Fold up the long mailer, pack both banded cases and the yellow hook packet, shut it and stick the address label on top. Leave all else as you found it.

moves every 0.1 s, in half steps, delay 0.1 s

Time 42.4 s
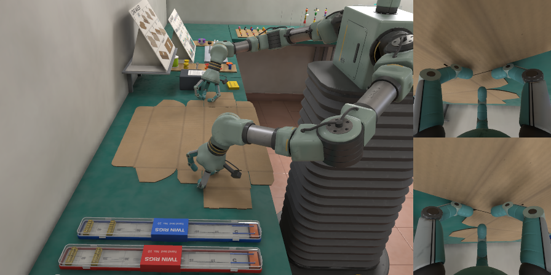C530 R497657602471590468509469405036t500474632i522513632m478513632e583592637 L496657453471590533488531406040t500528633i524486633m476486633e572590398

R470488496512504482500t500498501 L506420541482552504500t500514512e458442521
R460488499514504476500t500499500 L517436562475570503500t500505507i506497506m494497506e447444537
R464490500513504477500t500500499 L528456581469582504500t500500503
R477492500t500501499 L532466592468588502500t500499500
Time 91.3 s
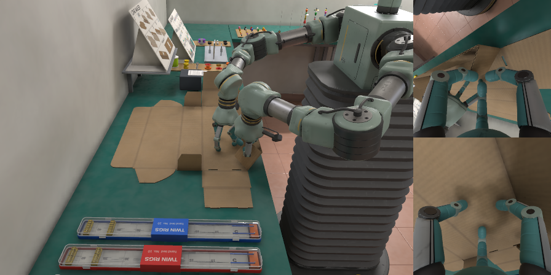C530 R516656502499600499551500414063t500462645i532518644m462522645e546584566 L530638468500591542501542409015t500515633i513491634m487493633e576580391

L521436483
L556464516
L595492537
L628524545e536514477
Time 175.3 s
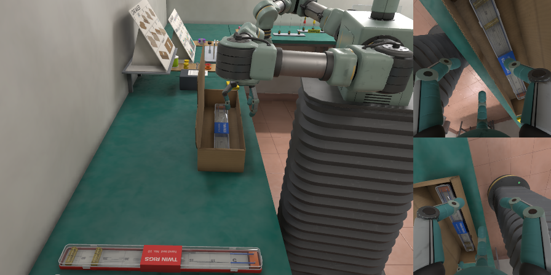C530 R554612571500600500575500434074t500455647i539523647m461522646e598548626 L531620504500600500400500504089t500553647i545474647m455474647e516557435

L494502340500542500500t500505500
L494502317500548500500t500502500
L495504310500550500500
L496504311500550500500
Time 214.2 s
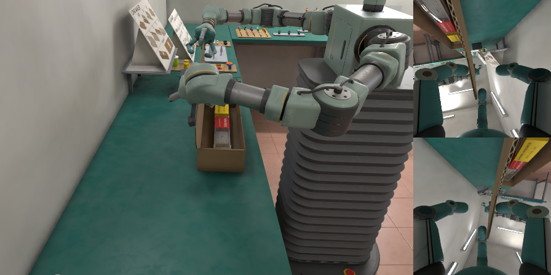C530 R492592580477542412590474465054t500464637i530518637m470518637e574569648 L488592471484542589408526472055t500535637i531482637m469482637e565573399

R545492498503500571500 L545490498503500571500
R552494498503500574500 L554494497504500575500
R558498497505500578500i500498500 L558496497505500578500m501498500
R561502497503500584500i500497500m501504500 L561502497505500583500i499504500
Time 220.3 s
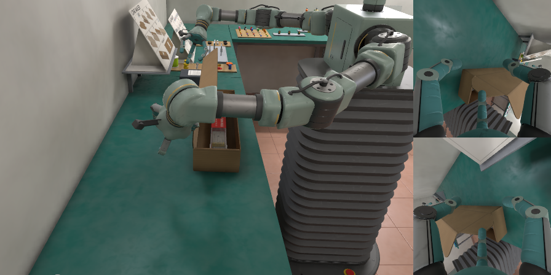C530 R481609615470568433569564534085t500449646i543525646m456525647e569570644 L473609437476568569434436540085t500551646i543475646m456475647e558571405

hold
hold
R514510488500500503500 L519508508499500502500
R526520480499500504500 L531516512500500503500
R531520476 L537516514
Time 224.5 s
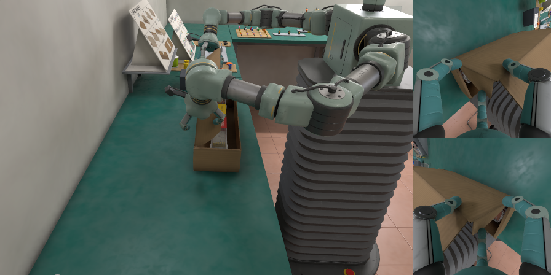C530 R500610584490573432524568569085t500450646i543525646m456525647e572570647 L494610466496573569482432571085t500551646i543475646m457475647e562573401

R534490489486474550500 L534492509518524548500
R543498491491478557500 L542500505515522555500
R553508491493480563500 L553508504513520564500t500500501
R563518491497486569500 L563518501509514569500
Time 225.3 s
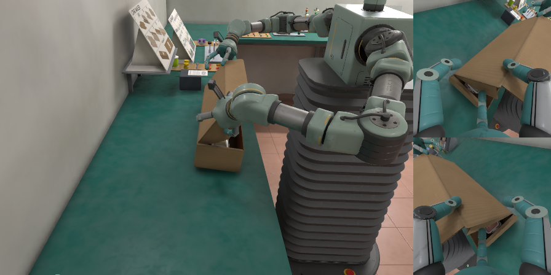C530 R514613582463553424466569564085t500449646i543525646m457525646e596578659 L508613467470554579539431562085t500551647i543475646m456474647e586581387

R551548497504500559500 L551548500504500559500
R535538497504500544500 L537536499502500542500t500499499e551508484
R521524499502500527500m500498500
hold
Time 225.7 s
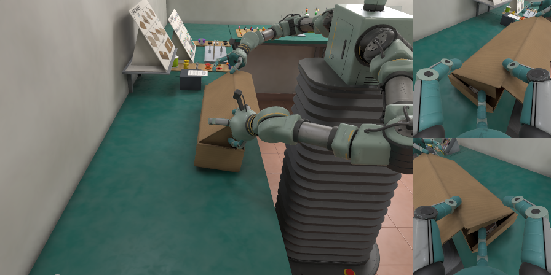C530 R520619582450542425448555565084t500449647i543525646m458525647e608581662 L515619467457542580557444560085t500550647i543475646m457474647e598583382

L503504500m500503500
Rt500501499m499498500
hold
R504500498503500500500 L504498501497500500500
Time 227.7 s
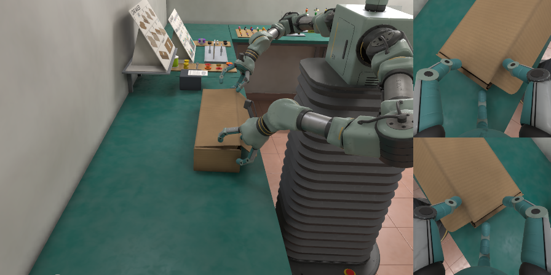C530 R528633584448573455448515584069t500449646i543525646m481520639e604579662 L522636465454573551560483578085t500550647i543475646m456475647e594580383

Rm451513506
Rm448514505
Rm446515503
Rm444515502
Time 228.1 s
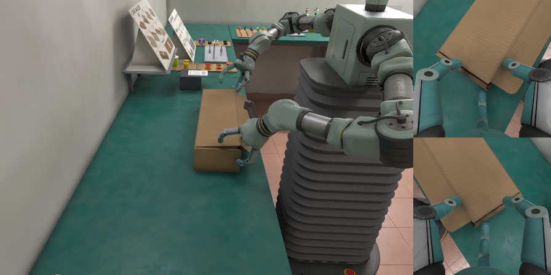C530 R527633584448573455448514584070t500449646i543525646m479519640e604578662 L522636465454573551560483578085t500551646i543475646m456475647e594580383

R499524492m442516500 L497496500t500504501i505497500m496497500
R499508492498500496500m441516499 L497476500497500500500t500514500i512493500m488493500
R498484493501500496500m440518497 L494452501494500501500t500525499i518489500m482489500
R492448494504500495500m440518496e480478497 L488416503489500501500t500534496i522487500m478487500
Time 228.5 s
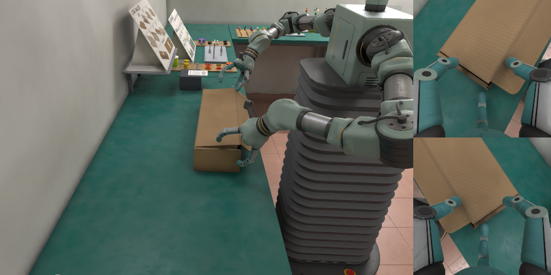C530 R527631584448573456447513584073t500449646i543525646m473520641e603578662 L522635464454573551560483578102t500560647i551471647m449471647e594580383

R488416499509500495500m443516493e471462498 L482388504483500502500t500523498
R478372498514500501500t500500501m503499501 L478362505479500501500t500506500
R482352496518506496500t500501501m530491507 L479352507480496497500t500497502
R506348482507530478500m534490507 L479352514493484479500t500496502
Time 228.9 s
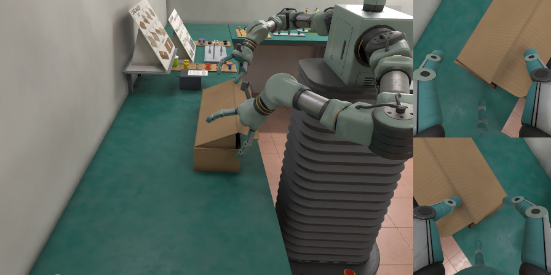C530 R524620583450577460448510585105t500449647i543525646m427533642e600574661 L519619465454577544560490580142t500585645i570459647m430460647e591576383

R530358468496556456500m522494503 L478360528510470462500t500497501
R555390447490580439500 L467390548522460446500
R566426430492592430500 L457424568530454440500
R574462413500598429500 L446460585532454436500
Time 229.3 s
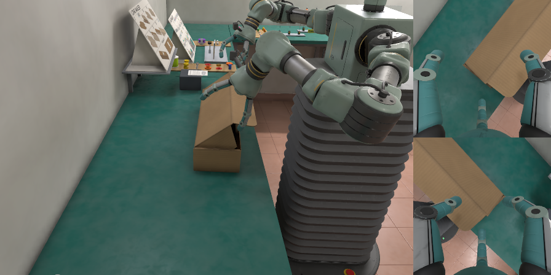C530 R528600579458586472476519595085t500450647i543525646m455525647e588565657 L514600469463583541545477586142t500581646i570459647m430459647e579570388

R579486404511600435500 L438484594532452436500
R582500396519600446500 L435498599532452436500
R583506395524600457500 L433506600531450438500
R584508393524600473500 L433508600531450438500
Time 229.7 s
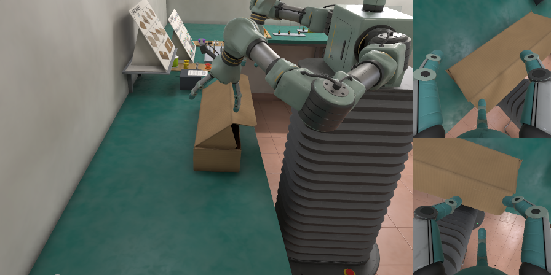C530 R540598565480598492531514594085t500450647i543525646m456525647e564557640 L505597483480585549511452587142t500581646i570459647m430459647e562570401

R583510395521600483500 L435510602531450438500
R583512395515600491500 L435510602532452436500
R582516394507602498500e430520337 L435516604532452436500
R575528389497602500500e446540353 L440526608531452438500
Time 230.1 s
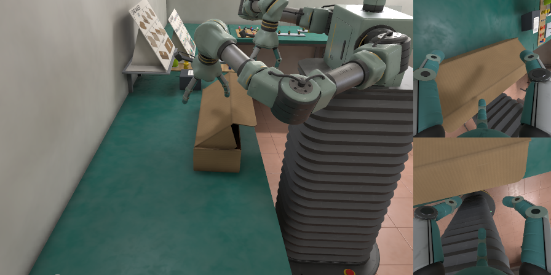C530 R552600549491599510575500567085t500450647i543525646m456525647e546554614 L495599498494580559471442576142t500581646i570459647m430459647e549574417

R567542383486602504500e461556365 L448540614531450438500
R556562374476602504500e473582382 L458558617531450438500
R547572376469594504500e487590400 L469564613529454444500
R532556408475570503500e494570437 L481552585522468459500
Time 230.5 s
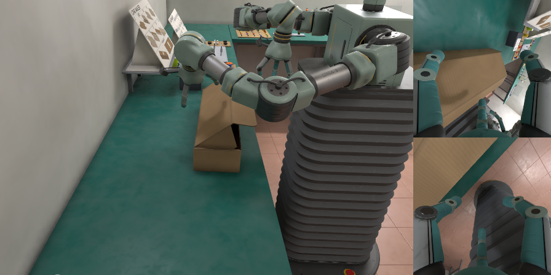C530 R562607531494599508598504520085t500450647i543525646m456525647e539561591 L487605515502570571435447554142t500581646i570459647m430459647e542581433

R519532446
R510512477 L498510522505492491500
hold
hold
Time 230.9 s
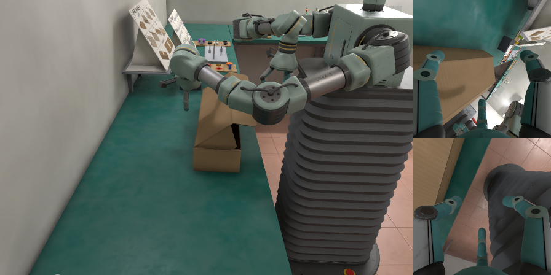C530 R565613522494600501600506496085t500450647i543525646m456525647e538569582 L485610524504564577423453543142t500581646i570459647m430459647e541588441

hold
R496530502499500494500 L516530500
R488556503499500492500 L528562500
R480568502499502492500 L540580501494500501500
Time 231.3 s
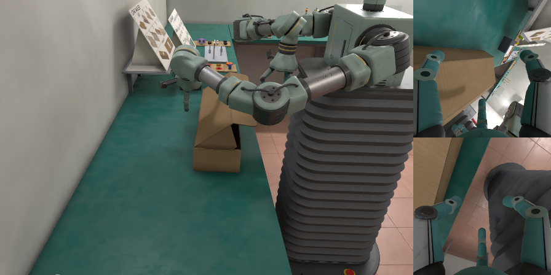C530 R564614522495600500600505496085t500450647i543525646m456525647e538570582 L485612524504564577423453543142t500581646i570459647m430459647e541588442

R475556503 L542576508487500500500
R476538504 L538556513480500502500
R479522504 L534538514476500501500
R488512503 L526522515473500502500
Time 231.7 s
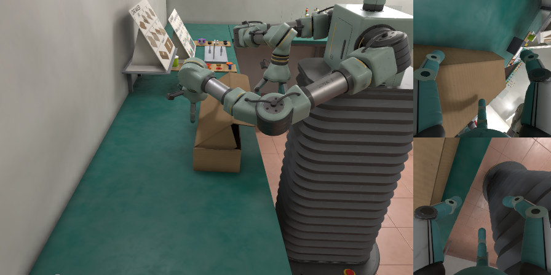C530 R561623522498600500600502495085t500450647i543525646m456525647e540577586 L491623524503569572423456546142t500581646i570459647m430459647e544595439

R492504501 L516512515474500500500
R493500502 L508506512482500501500
R489500501 L507504508489500501500m500499500
R488504503
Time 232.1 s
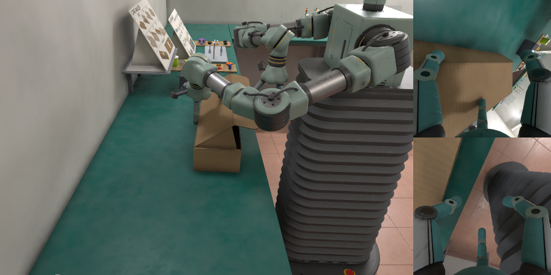C530 R559625522498600500600502495085t500450647i543525646m456525647e540578587 L493626526503577564423461551142t500581646i570459647m430460647e543592441

R488512503500500503500 L504500501500500503500
R486520502501500506500 L503498500504500501500
R483526502499500507500t500498500 L502496497
R476530501500500510500 L502496497506500499500
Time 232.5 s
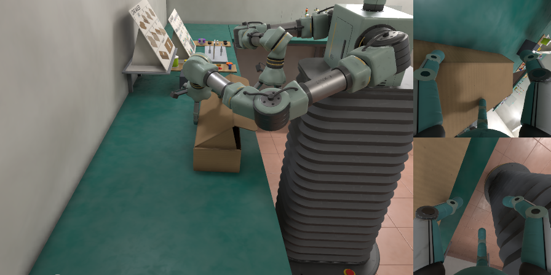C530 R557627522497600500600503495083t500453647i543525646m456525647e540578588 L493626526503577564423461551142t500581646i570460647m430461647e543592441

R470530502500500510500t500495499 L502494497507500501500m500498499
R465530503500500510500 L502496497507500501500m500497499
R462526503500500510500t500493499 L502494497507500501500
R459522503500500510500t500492500e500490513 L504494495508500499500m500496499
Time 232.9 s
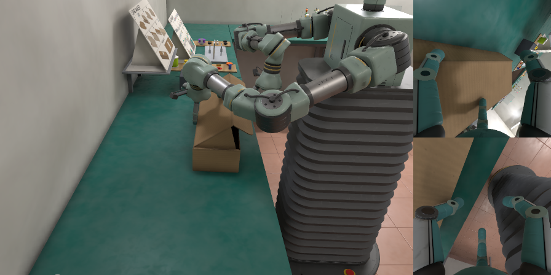C530 R553631522492600500600508495082t500454646i543525646m456525647e541580589 L493626525503575566423459549142t500581646i571461646m431462647e543593440

R455518502500500510500t500490500 L505496497508500499500i498498500m499494499
R452512503500500510500 L505496497508500499500i497497500
R452508503500500510500t500489501 L507496495507500501500m498491498
R453502504500500510500t500488501 L508496496507500501500
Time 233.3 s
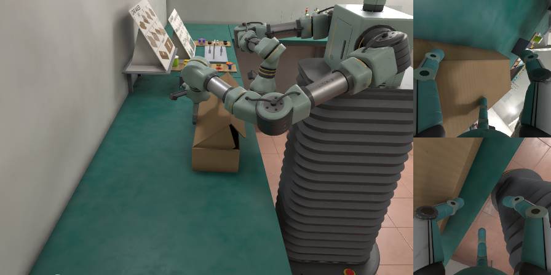C530 R547635523488599500599512496082t500454646i543525646m456525647e541579591 L493625525503572570423457547142t500581646i572461646m431465648e544594439

R459498503t500487500 L508498496i496497501m497489497
R465496503499502507500t500487500 Li496496501m497488497
R473494502t500487500 Li495496501m497487497
R482492501t500487500 L508502503493502499500m497487496
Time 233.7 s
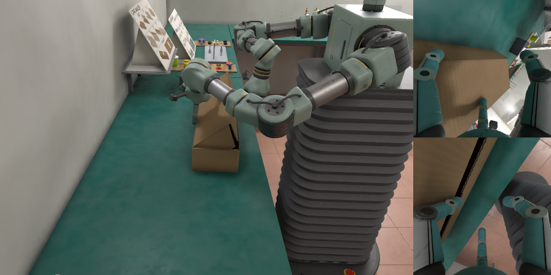C530 R541635523485599501599515496084t500451647i543525646m456525647e541578592 L493624524502570572423456545142t500581646i572460646m430463648e545596438

L508506509484502500500m498487496
R493490499499500504500 L509510515476502501500
Rt500488499 L509514520470502502500i496497501m499488497
Rt500487499 L511520524465500503500
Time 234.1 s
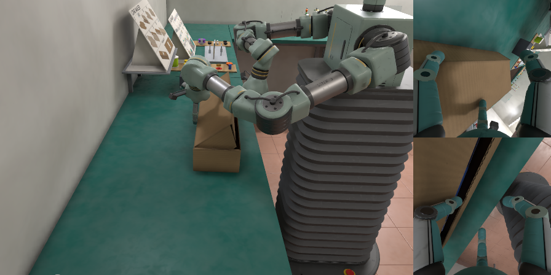C530 R540636523485599501599515495084t500451647i543525646m456525647e541577592 L492625525503574567423459548142t500581646i569458647m427460646e544594439

R497488498 L510526529458500505500m502490498
R498490499 L510528526455500505500i499498500m504492499
R498494499 L509530525455500505500m505494500
Rt500490499 L508528522458500505500m507496502
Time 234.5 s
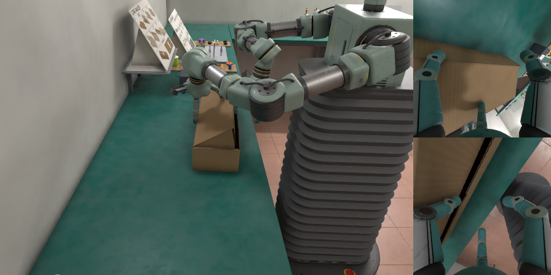C530 R541635523483599501598517496086t500448647i543525646m456525647e541577592 L493627527504585552423469556142t500581646i570460647m424454643e540587445

L508526519462498506500m508498503
Lm509500504
L508516509i498494499m511502504
Li498493499m512504505
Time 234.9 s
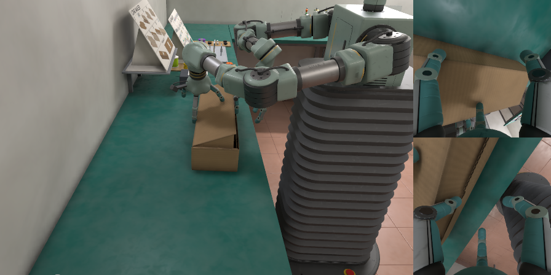C530 R541635523483599501598517496085t500450647i543525646m456525647e541577592 L493630529504592538424478561142t500581646i570462647m425449643e536581453

Li497492499m513506506
Li497492499m514508506
Li497491499m515509507
Lm515511507
Li496490499m516513507
R494492501 Lm517514508
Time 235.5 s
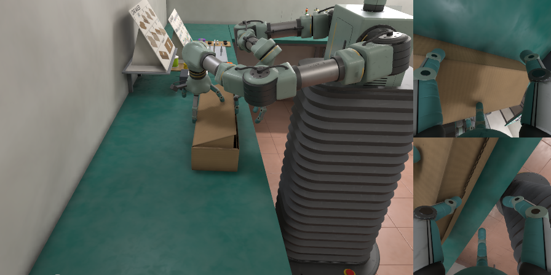C530 R541635523483599501598517495085t500450647i543525646m456525647e541577592 L493630529505593537424479562142t500581646i571462647m427450643e536581454

R508492499499500504500e498490496 L506514505491494505500i495489499m517515508
R527488498499500507500e495476491 L506516505488494506500m517515507
R548478497e492470484 L507518508482494506500m516514506
R560464504499502502500 L507520508477494507500i494490499
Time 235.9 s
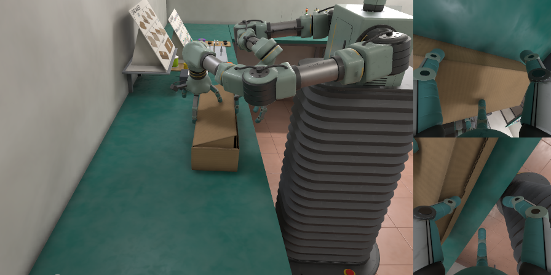C530 R542635523482598501598518495087t500447646i543525646m456525647e540576591 L493631530504593536425480562142t500581646i571461646m430461647e536580455

R554440538498510496500t500497500 L507522508472496506500i495491499m511506503
R538418578499518492500t500507501 L507522508471496505500i496494500m508502502
R522406617501526483500t500510501 L505522509471496505500m507501502
R512408640503530477500 L505522509471496505500i497496500m505499501
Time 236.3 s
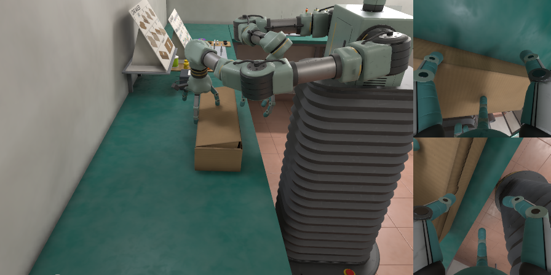C530 R549628527482598501598518492091t500440646i543525646m456525647e540570593 L493633531502597524425486564141t500581647i569456646m435466649e535578460

R508428654502532471500t500505500 L504520508475496503500m504499501
R506448663502534471500 L505518504479498504500m502498500
R507468669498534473500 L504512501486498502500i496498501m500498500
R507480671496534479500 L504504501i496499501m499498500
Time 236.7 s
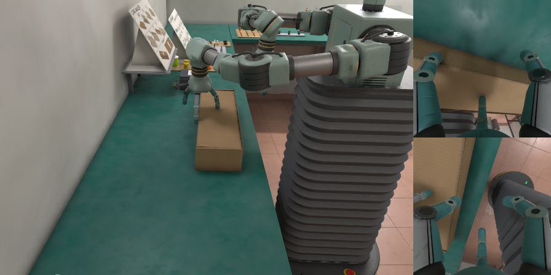C530 R550616549495600503597506476085t500449647i543525646m456525647e547564616 L493636531501599512424494565142t500581646i569455646m436464649e534575467

R506486673496534486500 L504476498m499497500
R508490674495534493500 L503442490496494505500m499497500
R508490674496534502500 L516416451496482505500i501502500m498498499
R509490665498532509500 L532406408498470503500i504505500m496499498e500458400
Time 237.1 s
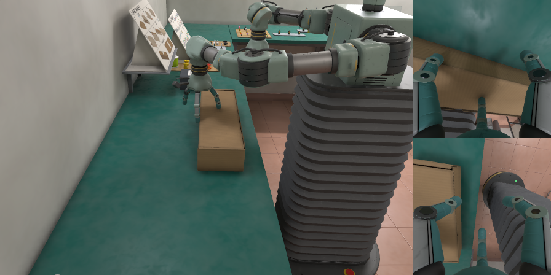C530 R551614575505600501591496459085t500450647i543525646m456525647e566563641 L493634531502600508424496565142t500581646i566454646m434461649e534573469

R508490621501524508500 L551414367497458500500i504505500
R507492569502514507500 L563420346498452499500
L568428337497448498500
L572432335497446498500m499500500
